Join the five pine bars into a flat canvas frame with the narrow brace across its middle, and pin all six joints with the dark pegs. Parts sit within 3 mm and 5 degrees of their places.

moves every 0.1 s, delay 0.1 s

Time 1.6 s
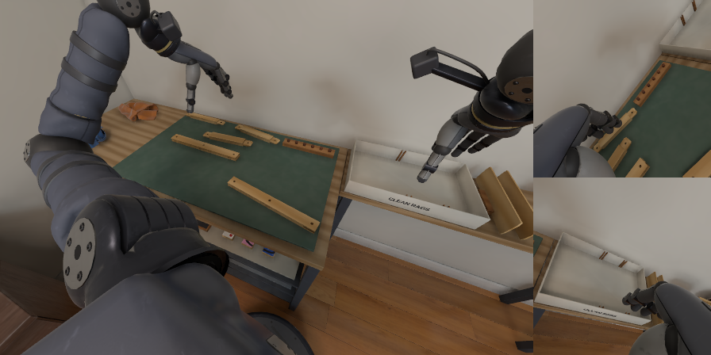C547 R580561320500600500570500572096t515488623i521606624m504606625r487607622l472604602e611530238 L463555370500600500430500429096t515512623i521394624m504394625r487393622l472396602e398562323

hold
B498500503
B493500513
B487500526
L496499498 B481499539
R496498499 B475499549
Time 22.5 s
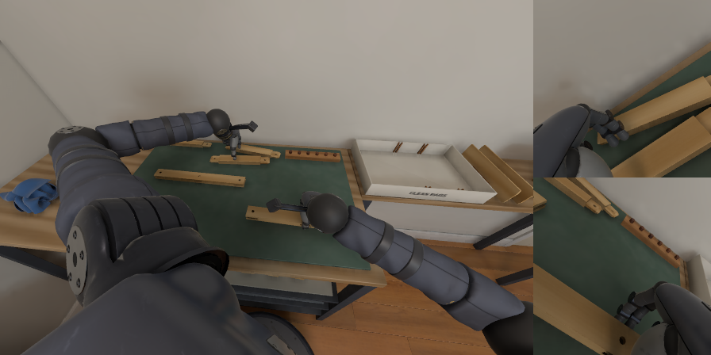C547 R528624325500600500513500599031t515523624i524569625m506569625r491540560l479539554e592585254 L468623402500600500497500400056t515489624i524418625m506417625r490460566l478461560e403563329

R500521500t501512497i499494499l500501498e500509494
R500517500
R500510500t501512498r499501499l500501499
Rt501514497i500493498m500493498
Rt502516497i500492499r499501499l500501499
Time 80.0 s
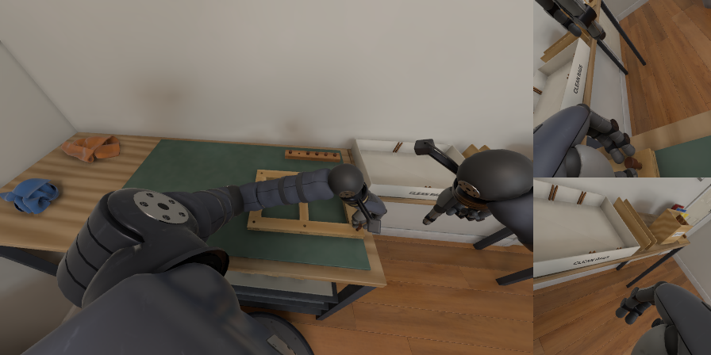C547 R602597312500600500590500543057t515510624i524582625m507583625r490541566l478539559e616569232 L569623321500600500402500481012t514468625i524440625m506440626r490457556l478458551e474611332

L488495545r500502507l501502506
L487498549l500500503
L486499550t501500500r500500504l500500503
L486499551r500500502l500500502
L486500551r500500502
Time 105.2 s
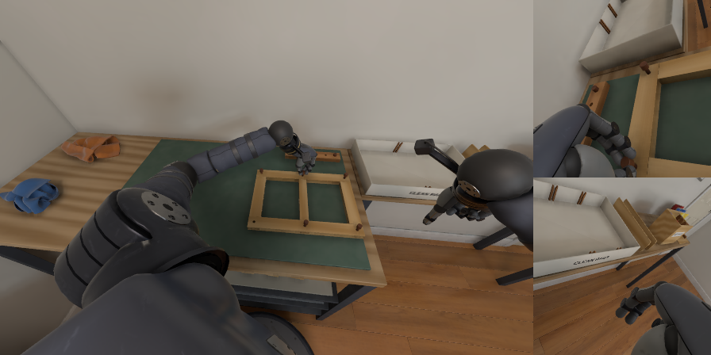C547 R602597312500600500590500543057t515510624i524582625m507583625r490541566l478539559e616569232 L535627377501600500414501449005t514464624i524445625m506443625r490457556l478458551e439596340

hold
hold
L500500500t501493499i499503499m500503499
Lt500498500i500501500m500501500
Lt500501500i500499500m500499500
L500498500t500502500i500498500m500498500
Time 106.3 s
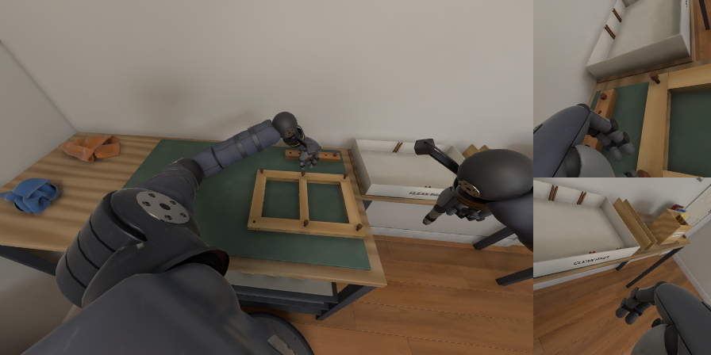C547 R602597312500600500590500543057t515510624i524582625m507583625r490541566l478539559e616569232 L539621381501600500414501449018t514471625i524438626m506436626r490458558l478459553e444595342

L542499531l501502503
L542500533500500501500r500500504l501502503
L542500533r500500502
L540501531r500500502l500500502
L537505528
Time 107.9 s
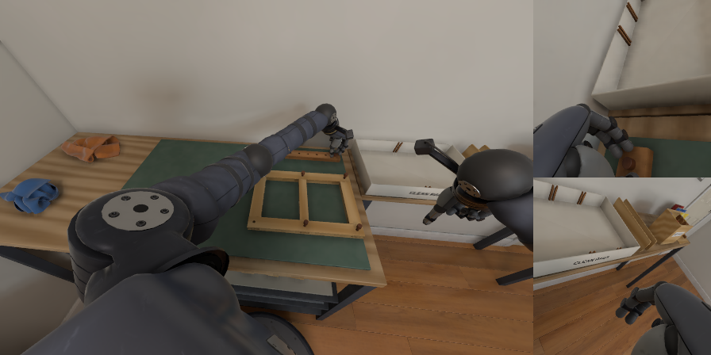C547 R602597312500600500590500543057t515510624i524582625m507583625r490541566l478539559e616569232 L573629407500600499414499449021t515472625i524435626m506435626r490460566l478461560e492585344

L500500499501501500500t500494499i500506499m500506499
Lt500495500i500506500m500506500
Lt500495500i500506500m500506500
Lt500498499i500501499m500501499
L499499500t501493497i499502498m500502497r500500498l501500498
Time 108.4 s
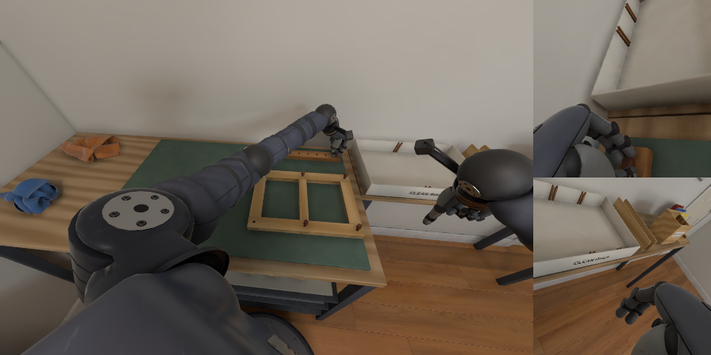C547 R602597312500600500590500543057t515510624i524582625m507583625r490541566l478539559e616569232 L573629407500600500413500450007t515465625i524444626m507443626r490460566l478461560e492585344

L500492501t501490496i499502498m500503497r500500497
L500484500t501491497l501500497
L497477497i499504499m499505499r500500497
L493475493500502500500r500500497l501500497
L485479485500505500500r500500497
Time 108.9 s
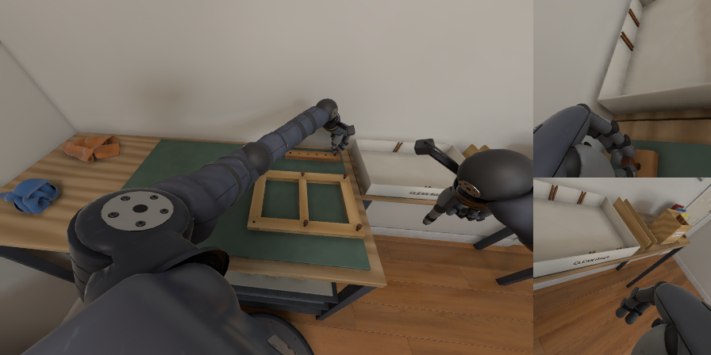C547 R602597312500600500590500543057t515510624i524582625m507583625r490541566l478539559e616569232 L572623407500600500414500450006t515464624i524443625m507442625r490460563l479461557e490584345

L475485477500507500500i499505498m500504498r500500497l500500498
L468492470499509500500r500500497l500500498e454515503
L464496466499511500500
L462499464499512500500t500492498r500499498l500499498
L461500463499512500500
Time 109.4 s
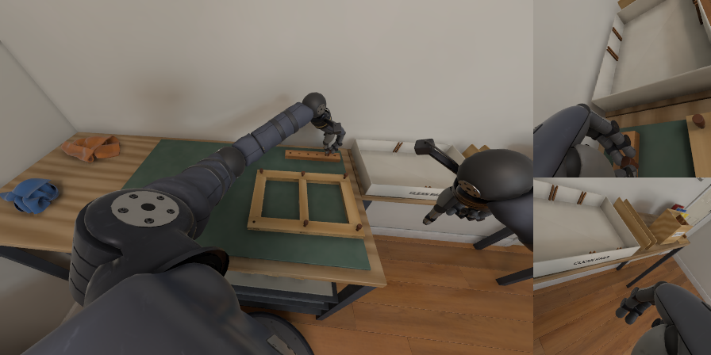C547 R602597312500600500590500543057t515510624i524582625m507583625r490541566l478539559e616569232 L559616394500600501407500462005t515464624i524444625m506443625r490460559l479461553e471590347

L461501462499512500500
L461500462499512500500i499504499r499499499l500499499
L461500462499512500500
L461500462499512501500
L461501463499512501500r500499499l500499499
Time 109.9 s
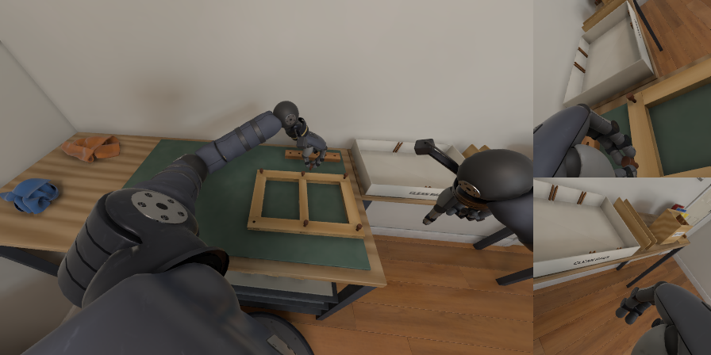C547 R602597312500600499590500543057t515510624i524582625m507583625r490541566l478539559e616569232 L538616374501600501401501484005t515464624i524443625m506443625r490458557l478459552e444593343

L461500463499512500500
L461500463499512500500
L463500465499511500500
L472500473499509500500
L482500482499506500500e477472494
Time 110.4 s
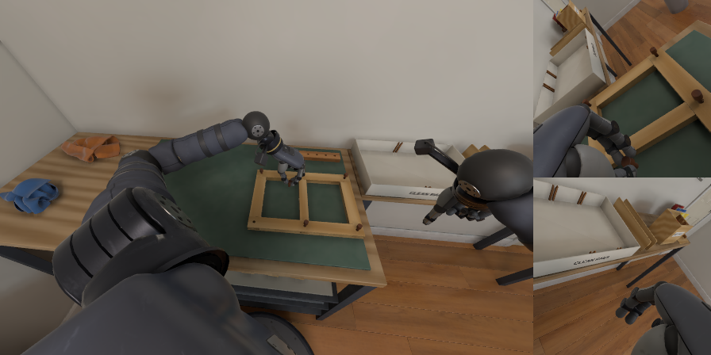C547 R602597312500600500590500543057t515510624i524582625m507583625r490541566l478539559e616569232 L517616354500600501400500505005t515464624i524443625m506443625r490458556l478458551e418582336

L487501488499504500500e483469497
L487501489499504500500e484466497
L487500487500504500500e487471496
L487500486500504500500e487486492
L483500482499506500500e487518482
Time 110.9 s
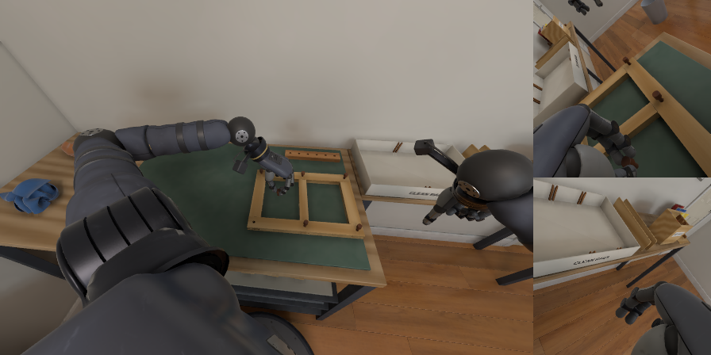C547 R602597312500600499590500543057t515510624i524582625m507583625r490541566l478539559e616569232 L508616345500600500401500514005t515464624i524443625m506443625r490458556l478458551e408566333

L477500478499507501500e485539472
L473501476500507501500e485540467
L471503474500508500500e485534463
L472506474500509500500
L479509479500507501500
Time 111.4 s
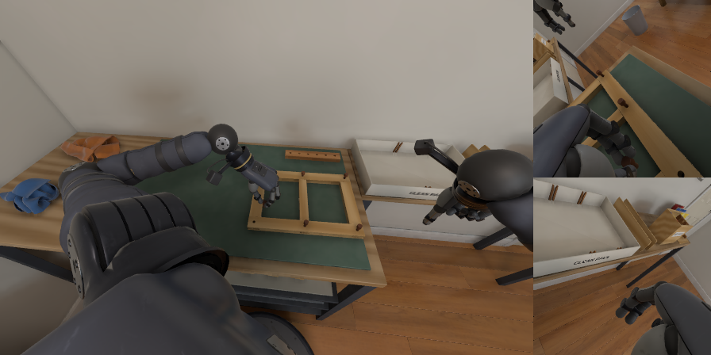C547 R602597312500600499590500543057t515510624i524582625m507583625r490541566l478539559e616569232 L496617333501600500404501527005t515464624i524443625m506443625r490458556l478458551e400581318

L487511487500504501500
L494508494
hold
L500500500
L500500500
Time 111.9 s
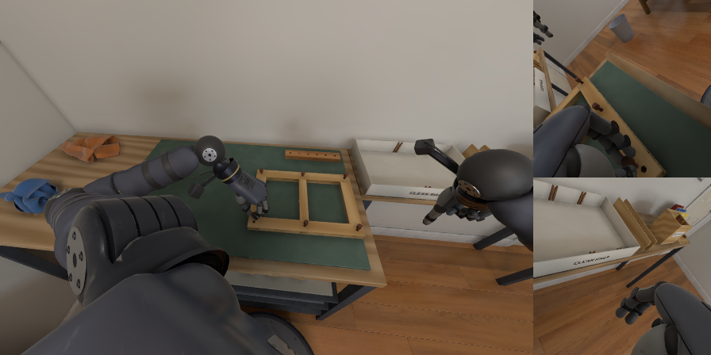C547 R602597312500600500590500543057t515510624i524582625m507583625r490541566l478539559e616569232 L490620327500600500406500533005t515464624i524443625m506443625r490458556l478458551e397587308

L500501500
L500505500499500501500
L500508501
L500509501499500501500
L500508500
L500507500
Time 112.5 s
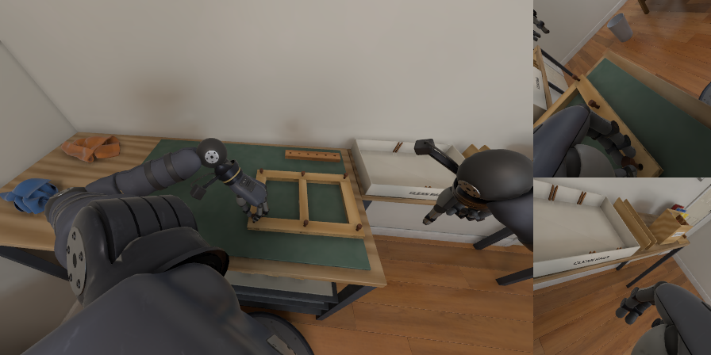C547 R602597312500600500590500543057t515510624i524582625m507583625r490541566l478539559e616569232 L489623327499600499406499533005t515464624i524443625m506443625r490458556l478458551e397587309

L500507499
L500506500
L500505500
L500504500
hold
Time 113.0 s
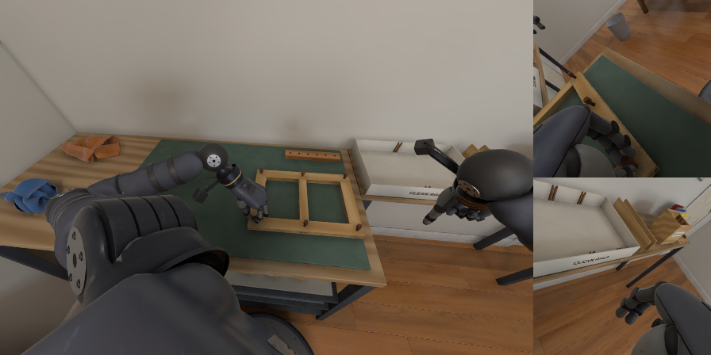C547 R602597312500600500590500543057t515510624i524582625m507583625r490541566l478539559e616569232 L490627327499600499406499533005t515464624i524444625m506443625r490458556l478458551e397588308

hold
Lt500494498m500502499r500499500
Lt500498500i500501500m500501500r500499500
L500501500t500501500i500499500m500499500r500501500
L500500500t500502500i500498500m500498500r500501500
L499494500t500503500i500496500m500497500
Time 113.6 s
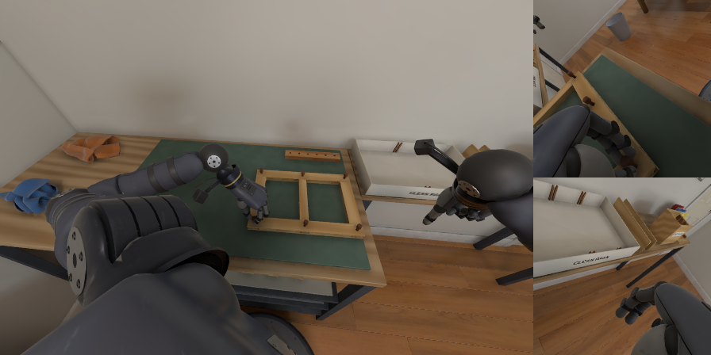C547 R602597312500600500590500543057t515510624i524582625m507583625r490541566l478539559e616569232 L490627327499600498406499533007t515465625i524443626m506443625r490457556l478458551e397588308

L499487500t500504500i500496500m500496500
L500484500t500506500i500493500m500493500r500500503l500502504
L501485500r500501504l500501503
L500491500r500501507l501502506
L500497499l500500503
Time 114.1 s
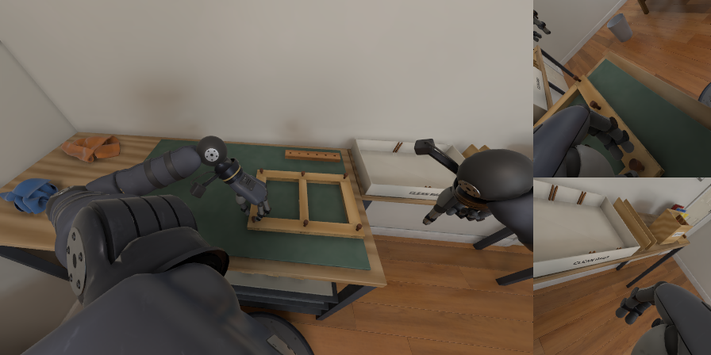C547 R602597312500600500590500543057t515510624i524582625m507583625r490541566l478539559e616569232 L490621327499600499406499533020t515471624i524435625m506435625r490458559l478459553e397587310

Lr500501504l500500503
L500500500r500500502l500500502
Lr500500502
Lt515494500i501487501m500495502r500500502
Lt539477492i502463497m500478505r500502515l501501505
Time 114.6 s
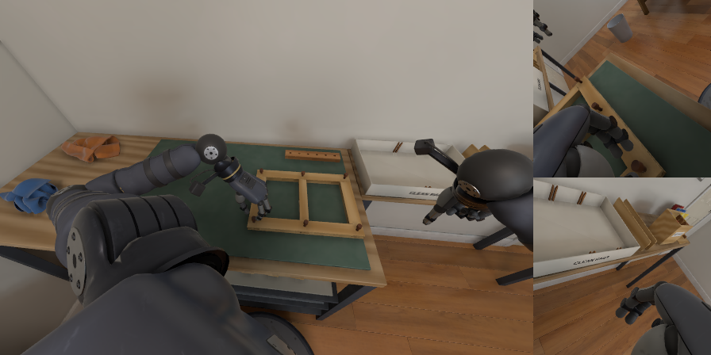C547 R602597312500600500590500543057t515510624i524582625m507583625r490541566l478539559e616569232 L489620327499600498406499533023t515472624i524434626m506434625r490459565l478460558e397586310

Lt549458477i503439485m500446499r496477547l497494530
Lt536445462i501439473m499424479r493426549l487459545
Lt504443456i500463478m498438473r492396514l478425526
Lt491463470i499484487r496418486l484425498
Lt492485488i500495494m499494495r500470486l494464490
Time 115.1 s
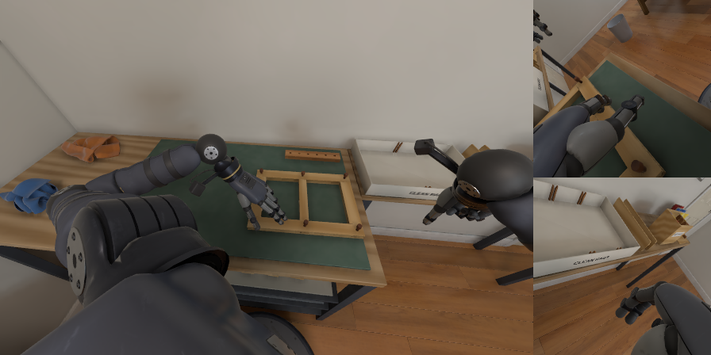C547 R602597312500600500590500543057t515510624i524582625m507583625r490541566l478539559e616569232 L489620327499600498406499533034t568406581i526362603m505353608r483376613l460407604e397586310

Lt499501501i499518512m500511509r501497498l500489492
Lt500511511i497569516m500551523r501524515l501507505
Lt492522520i495595483m500596500r504576509l508542511
Lt479529522i495574450m501595453r507598470l517575489
Lt476522514m502558441r506572444l517567460
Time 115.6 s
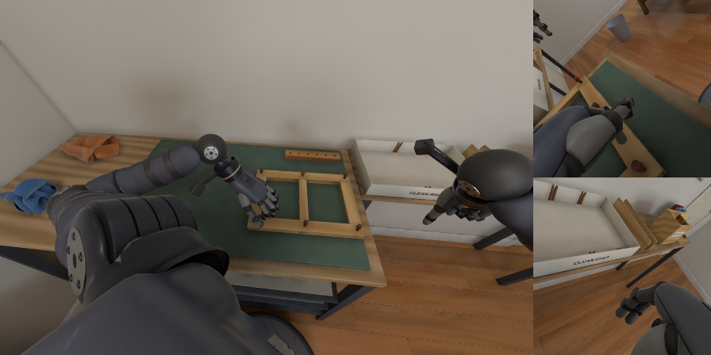C547 R602597312500600500590500543057t515510624i524582625m507583625r490541566l478539559e616569232 L489620327499600498406499533000t557414591i522444604m503426622r485413620l463411604e397586310

Lt482512506r503527449l515533452
Lt492504500i500500494m500501489
Lt498504501i500499496m500500494l500500492
L502500500t499504501m500499495r500499495l500500497
L510501500499500497500
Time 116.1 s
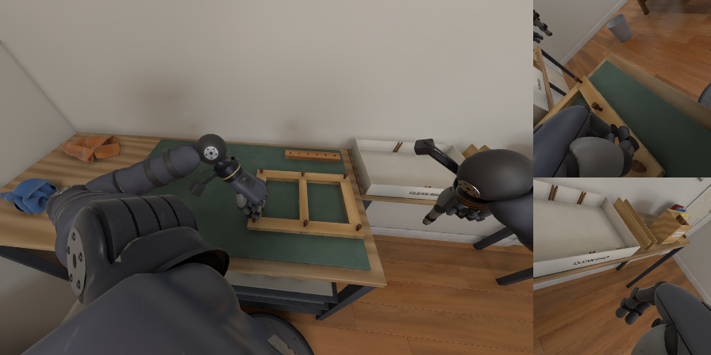C547 R602597312500600500590500543057t515510624i524582625m507583625r490541566l478539559e616569232 L490620327499600498406499533000t535432601i520458565m506461566r490463562l478463556e397587310

L520503500497499493500r500500498
L534506501496498488500r500500499
L544508501496497484500
L550508501496496482500
L552509501495496482500
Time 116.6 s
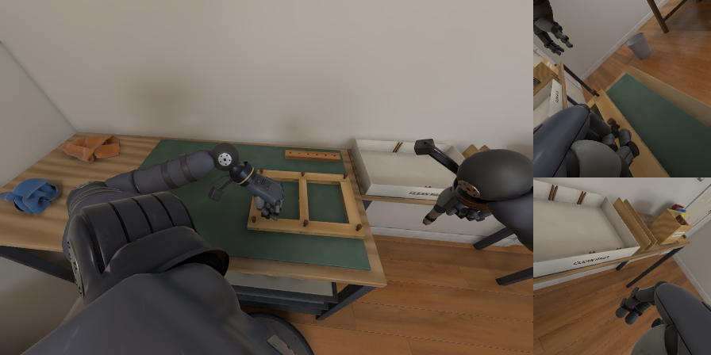C547 R602597312500600500590500543057t515510624i524582625m507583625r490541566l478539559e616569232 L507623327518598493407519530000t535435602i520458564m506460564r490463559l478463554e402589315

L551509500495497482500
L548509500496497482500
L538507500497497485500
L526504499498498490500
L513502499500499495500
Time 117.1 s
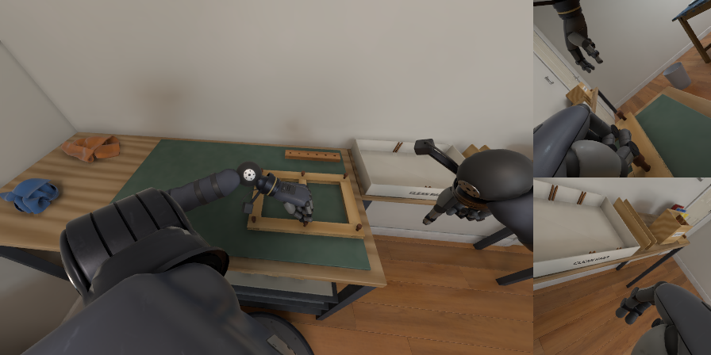C547 R602597312500600499590500543057t515510624i524582625m507583625r490541566l478539559e616569232 L532627327546588487415547522000t535435602i520458564m506460564r490462558l478463554e416607315

hold
hold
hold
L500504500
L500508501499500499500
L499513502
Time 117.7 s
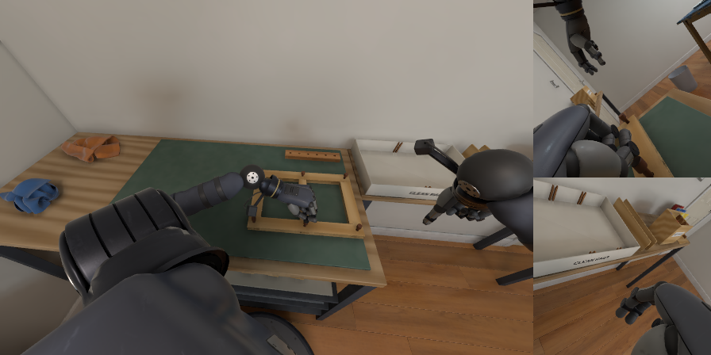C547 R602597312500600500590500543057t515510624i524582625m507583625r490541566l478539559e616569232 L534628327548587488416550522000t535435602i520458564m506460564r490462558l478463554e418610313

L498518503
L498523502t500503503i500501500
L499523502t499505504
L500517502
L500515501t498506506
